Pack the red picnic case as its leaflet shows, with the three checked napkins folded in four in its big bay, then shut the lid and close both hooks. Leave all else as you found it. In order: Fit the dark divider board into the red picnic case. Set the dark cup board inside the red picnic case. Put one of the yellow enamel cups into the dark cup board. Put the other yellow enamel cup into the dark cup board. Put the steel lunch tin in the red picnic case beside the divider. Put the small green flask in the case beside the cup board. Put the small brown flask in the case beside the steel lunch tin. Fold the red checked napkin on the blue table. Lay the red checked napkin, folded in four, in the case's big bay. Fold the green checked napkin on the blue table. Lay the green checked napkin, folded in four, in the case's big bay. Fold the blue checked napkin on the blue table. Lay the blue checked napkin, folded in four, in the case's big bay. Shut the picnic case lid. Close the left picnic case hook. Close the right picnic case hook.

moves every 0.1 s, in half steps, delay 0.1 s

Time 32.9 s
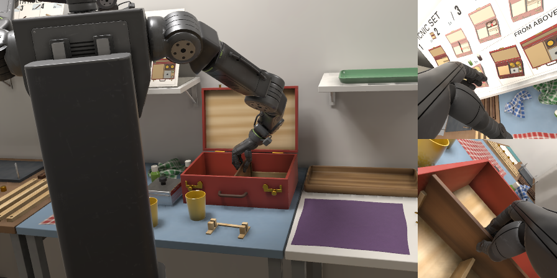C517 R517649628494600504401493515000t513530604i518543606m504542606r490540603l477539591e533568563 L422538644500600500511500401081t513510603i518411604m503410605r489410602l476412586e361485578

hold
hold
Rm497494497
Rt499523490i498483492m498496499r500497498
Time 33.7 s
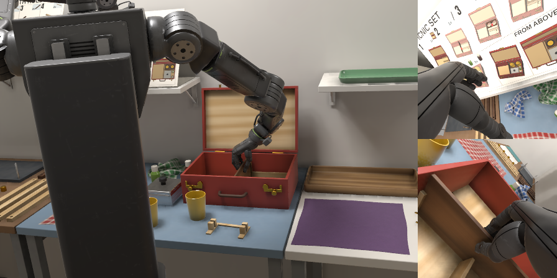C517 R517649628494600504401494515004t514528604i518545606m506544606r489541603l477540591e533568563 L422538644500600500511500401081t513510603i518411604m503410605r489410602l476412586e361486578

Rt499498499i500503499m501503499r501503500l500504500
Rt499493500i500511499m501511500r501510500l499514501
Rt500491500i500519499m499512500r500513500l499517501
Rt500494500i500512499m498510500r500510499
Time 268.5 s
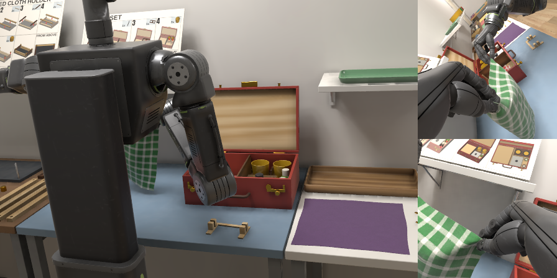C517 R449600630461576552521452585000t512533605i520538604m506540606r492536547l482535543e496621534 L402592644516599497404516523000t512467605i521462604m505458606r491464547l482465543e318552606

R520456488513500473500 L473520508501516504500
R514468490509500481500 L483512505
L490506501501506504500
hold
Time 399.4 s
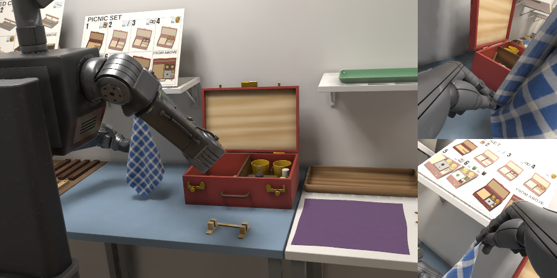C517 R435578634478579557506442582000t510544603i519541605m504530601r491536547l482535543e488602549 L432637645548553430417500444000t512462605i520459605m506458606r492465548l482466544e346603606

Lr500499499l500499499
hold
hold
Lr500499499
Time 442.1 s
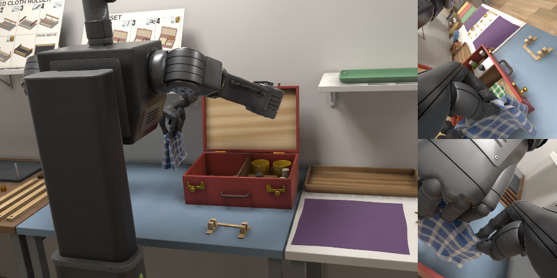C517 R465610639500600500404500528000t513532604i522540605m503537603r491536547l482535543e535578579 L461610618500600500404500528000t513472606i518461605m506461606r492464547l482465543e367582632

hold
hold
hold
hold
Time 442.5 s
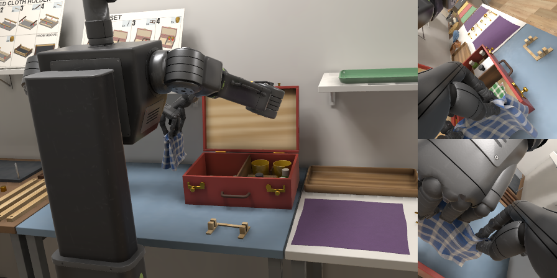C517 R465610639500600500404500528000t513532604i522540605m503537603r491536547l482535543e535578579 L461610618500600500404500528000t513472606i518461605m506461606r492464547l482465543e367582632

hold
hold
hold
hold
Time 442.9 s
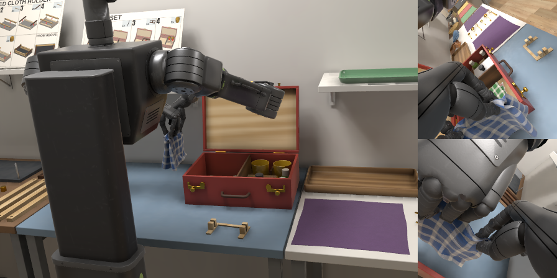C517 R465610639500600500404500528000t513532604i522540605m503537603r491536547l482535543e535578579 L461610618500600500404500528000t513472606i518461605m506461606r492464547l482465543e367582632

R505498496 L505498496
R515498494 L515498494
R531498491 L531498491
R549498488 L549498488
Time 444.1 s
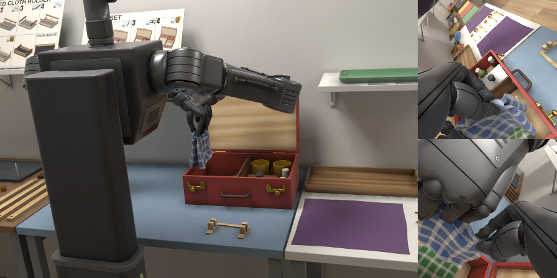C517 R491609638500600500404500528000t513532604i522540605m503537603r491536547l482535543e547571568 L487609616499600500404499528000t513472606i518461605m506461606r492464547l482465543e393579635

R587498513e517472487 L587498513
R587502513e514476490 L586502511
R582512512e510484491 L582512510
R576526510e504500491 L577526507
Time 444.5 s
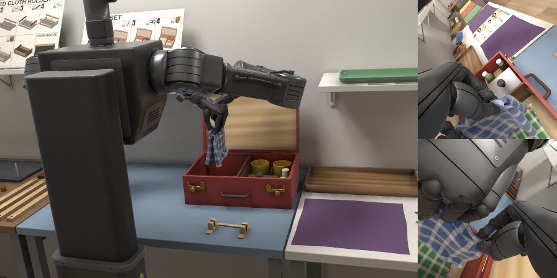C517 R506610640500600500404500528000t513532604i522540605m503537603r491536547l482535543e549568565 L502610619499600500404499528000t513472606i518460605m506461606r492464547l482465543e406577632

R559546504e498512494 L561546503e557494480
R545564498e496522493 L545564498e544488486
R538572493e494524493 L538574493e536490488
R537576490 L535576490e538502479
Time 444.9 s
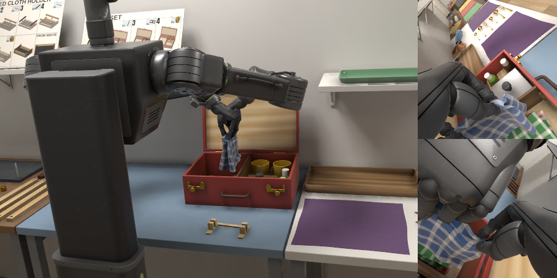C517 R513618640500600500404500528000t513532604i522540605m503537603r491536547l482535543e549570564 L510618619499600500404499528000t513472606i518460605m506461606r492464547l482465543e414575630

R534570488 L532572489e538514473
R530564487 L528564490
R520550490 L519552493
R511536495 L509538495
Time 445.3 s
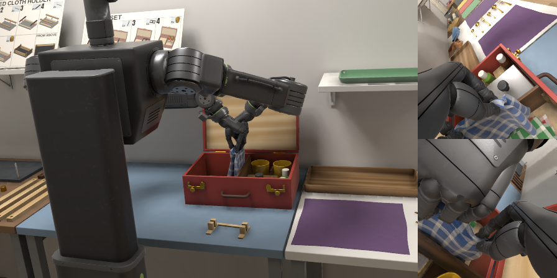C517 R519629639500600500404500528000t513532604i522540605m503537603r491536547l482535543e548573562 L515629617499600500404500528000t513472606i518461605m506461606r492464547l482465543e419578626

hold
hold
R498502499
hold
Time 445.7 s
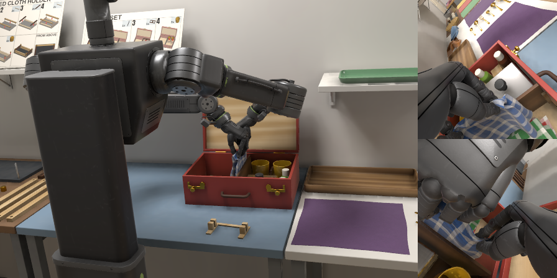C517 R520632639500600500404500528000t513532604i522540605m503537603r491536547l482535543e548574562 L516631617500600500404500528000t513472606i518461605m506461606r492464547l482465543e420579625

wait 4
R496496499
R494496500
hold
hold
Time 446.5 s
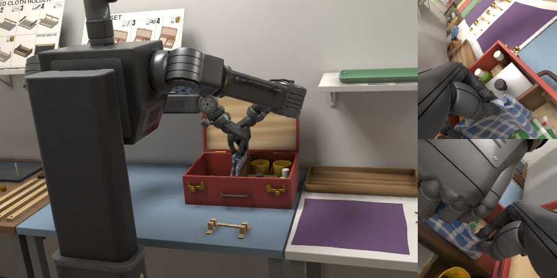C517 R519632639500600500404500528000t513532604i522540605m503537603r491536547l482535543e548574562 L516631617500600500404500528000t513472606i518460605m506461606r492464547l482465543e420579625

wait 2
R501502498 L499502496
R503506497 L501506496
R501512498 L499512496
R494516500501502502500 L494516500501500502500
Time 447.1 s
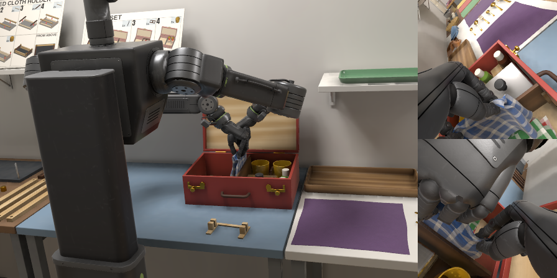C517 R520632639500600500404500528000t513532604i522540605m503537603r491536547l482535543e548575562 L516632617500600500404500528000t513472606i518461605m506461606r492464547l482465543e420579624

R476520505 L476520505501500504500
R461522509501500504500 L461522509502500506500
R451526512501500504500 L451526512502500508500
R448528513502500506500 L449530512503500510500
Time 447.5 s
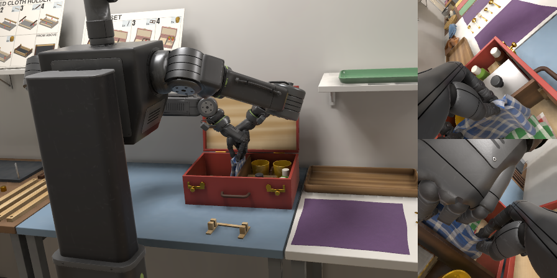C517 R517635640499600501404499528000t513532604i522540605m503537603r491536547l482535543e546577564 L513635618498600501404498528000t513472606i518461605m506461606r492464547l482465543e417581625

R449532512502500506500 L449534512503500510500
R451536512502500506500 L451538510503500512500
R453540511502500506500 L453540511503500512500
R453540511502500506500 L453540511503500510500
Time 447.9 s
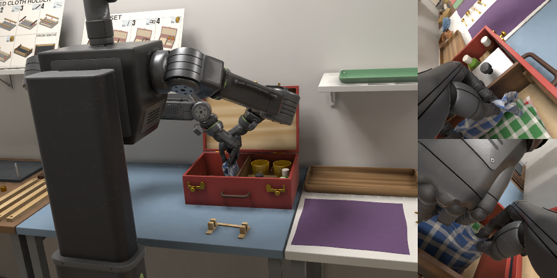C517 R509641642496600501404495528000t513532604i522540605m503537603r491536547l482535543e542581566 L505641620493600502404492528000t513472606i518461605m506461606r492464547l482465543e413583626

R453540511504500505500 L453540511503500510500
R453540511 L453542511502500508500
R453540511503500503500 L453542511502500508500
R453540511 L453542511502500506500e476508505
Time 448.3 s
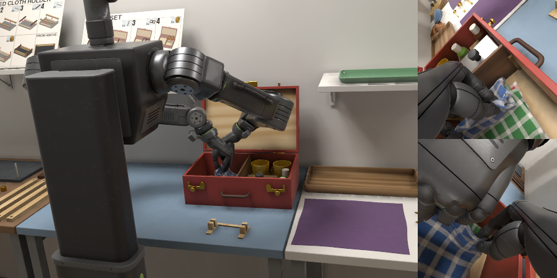C517 R502647644493600502404492528000t513532604i522540605m503537603r491536547l482535543e538585569 L498647622488599504405487528000t513472606i518461605m506461606r492464547l482465543e409585627

R455538511501500504500 L455538511502500506500
R459536510 L459536510502500506500
R463530508 L464530506
R471524506502500501500 L470526504501500504500
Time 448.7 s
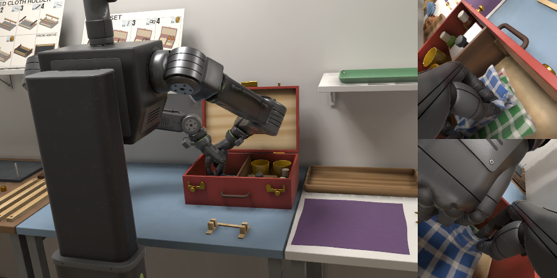C517 R496653646491600502404491528000t513532604i522540605m503537603r491536547l482535543e533589572 L492653624485599504405484527000t513472606i518461605m506461606r492464547l482465543e406586627

R478518504 L476518503
R484512502 L484512502
L490506501
R496502499500500500500
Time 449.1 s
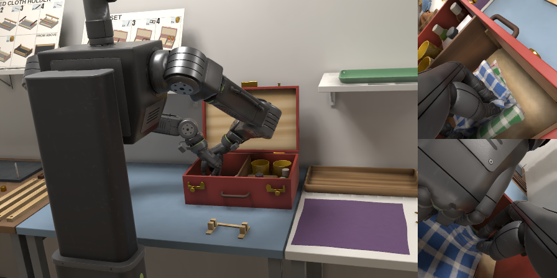C517 R492656647490599503405490528000t513532604i522540605m503537603r491536547l482535543e531590573 L489657625483598505405483527000t513472606i518461605m506461606r492464547l482465543e404587627

hold
R498498499
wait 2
Rt502519493i495492497m502496497r500500501 Lt502475490i499508496m498509494
Rt501508497i497501500m502504500r500500503l500500502 Lt501486495i501499499m499499497r500501503l500500502
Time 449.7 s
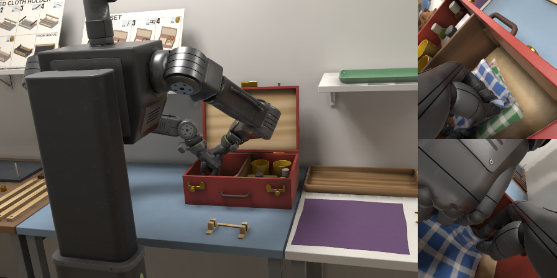C517 R492657647490599503405490528000t513532604i522540605m503538603r491536547l482535543e531590573 L488657625483598505405483527000t513472606i518461605m506460606r492464547l482465543e404587627

Rt500495500i499511501m502514501r500498507l501498504 Lt500500498i501487502m500487499r500503505l501503504
Rt499491500i500515501m500517501r500499505l500499504 Lt499506499i500485501m500484500r500501504l501502506
Rt499488501i499515499m500516502 Lt499509500i500484500m500485501r500500502
Rt499493501i499508499m500507501r500500502l500500501 Li499492499m500493500r500500502l500500503
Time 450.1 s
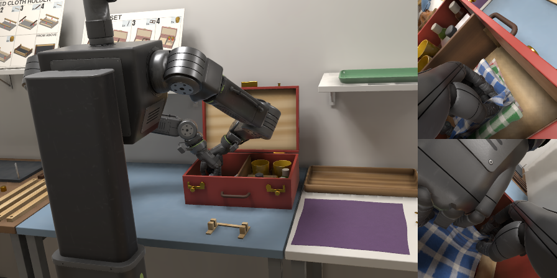C517 R492657647490599503405490528017t513525604i521554606m505555605r491534553l482534547e531590573 L488657625483598505405483527017t513475604i521446606m505445605r492465552l482467548e404587627

Rt500498500l500500501 Lt500502500i499497500m500499500
Ri500499500m500499500l500500501 Lr500500502
Rr500500501l500500501 Li500501500r500500502
R499496498l501500501 L496498499
R499494498e504494505 L496494499
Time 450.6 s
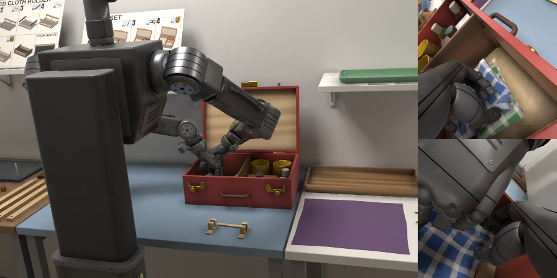C517 R492657647490599503405490528021t513523604i520556605m505556605r491534555l482534549e531590573 L488657625483598505405483527021t513477604i520444605m505444605r492466555l482467550e404587627

R501492498e505492505 L494492500
R501488498l500500501 L492488500
R499482498 L492482500
R499472498l500499501 L494472500
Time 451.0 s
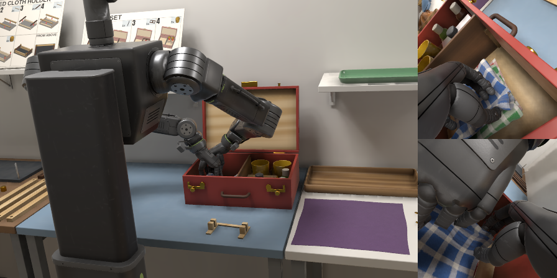C517 R493655647490599503405490528020t513523604i520556605m505556605r491534555l482534550e532589573 L488656626483598505405483527021t513477604i520444605m505444605r492466555l482467550e403587628

R498458499 L498460499
R499444498 L501444498
R501428496 L503428497
R501416496 L505416496
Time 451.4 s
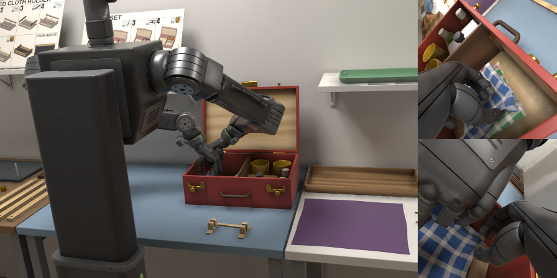C517 R493648647490599503405490528020t513523604i520556605m505556605r491534555l482533550e535586572 L488648625483598505405483527021t513477604i520444605m505444605r492466555l482467550e401584630

R503408497 L505408495
R503412497 L507410496
R505422496 L505420496
R501440498e517472501 L503442497e506468513
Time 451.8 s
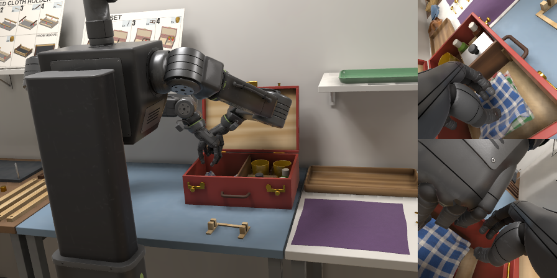C517 R494635646490599503405490528020t513523604i520556605m505556605r491534555l482533550e540581570 L489635625483598505405483527021t513477604i520444605m505444605r492466555l482467550e401578633

R501464498 L501464498
hold
hold
hold
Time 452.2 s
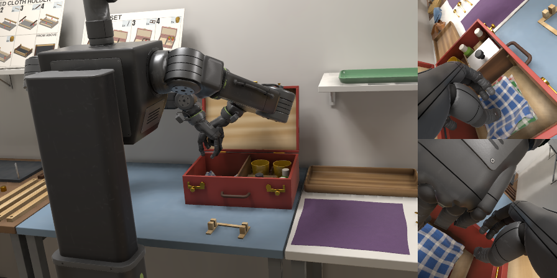C517 R494631646490599503405490528020t513523604i520556605m505556605r491534555l482533550e541579570 L490631625483598505405483527021t513477604i520444605m505444605r492466555l482467550e402575635

hold
B499499500
B495493500
R497498497 B488482500
B479468500
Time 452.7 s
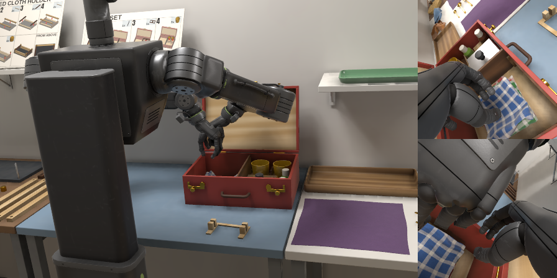C517 R495631644491600503404490528020t513523604i520556605m505556605r491534555l482533550e544579567 L491631623484599504405483527021t513477604i520444605m505444605r492466555l482467550e404575632

B472458501
B468451501
B467450500
B469453500
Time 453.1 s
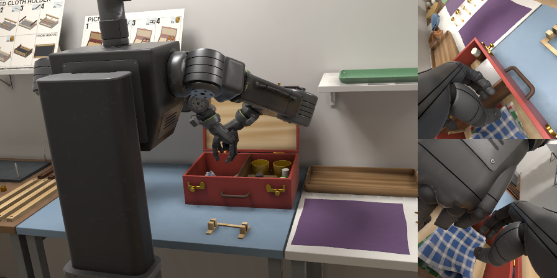C517 R510630625490599503405490528020t513523604i520556605m505556605r491534555l482533550e558579550 L506630604483598505405482527021t513477604i520444605m505444605r492466555l482467550e418575614

B474462500
B482473500
B491486500
hold
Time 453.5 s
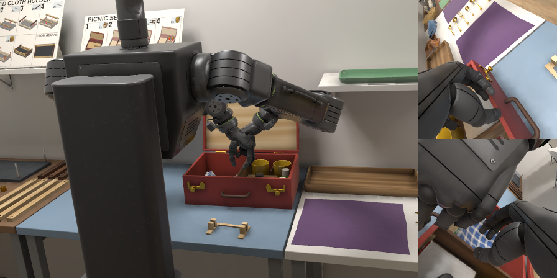C517 R520630614490599503405489528020t513523604i520556605m505556605r491534555l482533550e566579539 L515631592483598505405482527021t513477604i520444605m505444605r492466555l482467550e427575602

hold
hold
hold
hold
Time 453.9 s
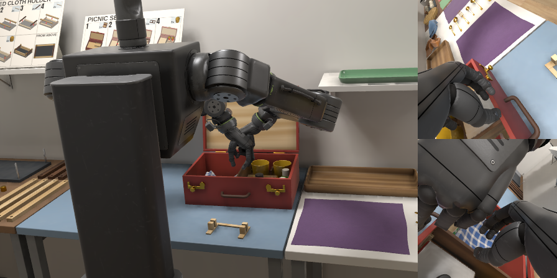C517 R519631615490599503404490528020t513523604i520556605m505556605r491534555l482533550e566579539 L514631594483599504405483527021t513477604i520444605m505444605r492466555l482467550e427575603

hold
hold
hold
hold
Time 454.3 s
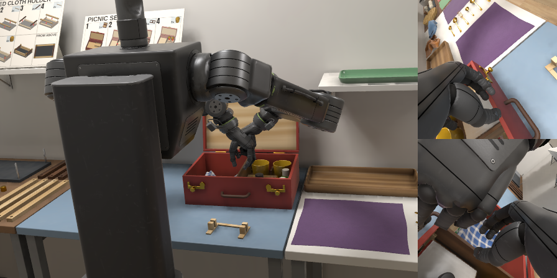C517 R519631614490599503404490528020t513523604i520556605m505556605r491534555l482533550e567579539 L515631593483598505405483527021t513477604i520444605m505444605r492466555l482467550e427575603

hold
hold
R500494500500504500500t500499500i500501500m500501500 L493498496499498498500t500501500i500499500m500499500
R501486504500508500500t500493500i500507500m500507500 L482498495500494494500t500507500i500493500m500493500
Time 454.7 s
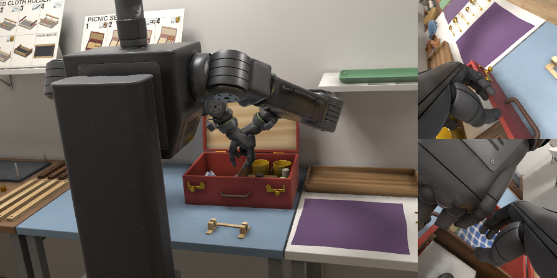C517 R519630614490599503405490528021t513523604i520556605m505556605r491534555l482533550e567579539 L515631593483598505405483527021t513477604i520444605m505444605r492466555l482467550e427575603

R503474512501516502500t500492500i500508500m500508500 L464498491499488490500t500508500i500492500m500492500
R506462515499524502500 L448498486498480484500
R510450522499534502500 L432498480498474478500
R513440525499540504500 L423498476497470474500
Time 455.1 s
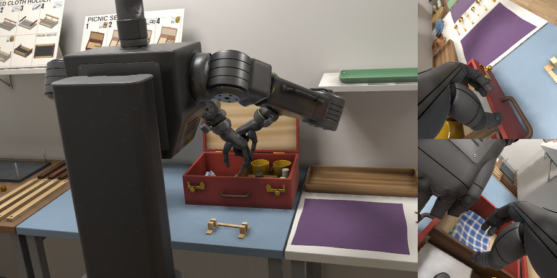C517 R520626617489599504408489538036t513515604i520564605m505564605r491534555l482533550e568577538 L509631591490599503402490519036t513485604i520436605m505436605r492466555l482467550e417578603

R514436527499544504500 L419500477498466471500
R516434529499544504500 L421504479500466471500
R514434529499546504500 L429506483503464472500
R515432531499546504500 L434508486506466471500
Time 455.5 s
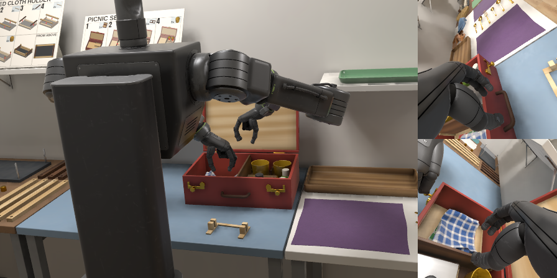C517 R523616621488599505420487559037t513515604i520564605m505564605r491534555l482533550e571573537 L498631589505600502400505501037t513485604i520436605m505436605r492466555l482467550e398584600

R513432532501546504500 L438510488509466473500
R509432533503546503500 L443512491511466472500
R507432533503546503500e508466508 L446512494511464472500
R505432534504546501500 L449514496513464471500
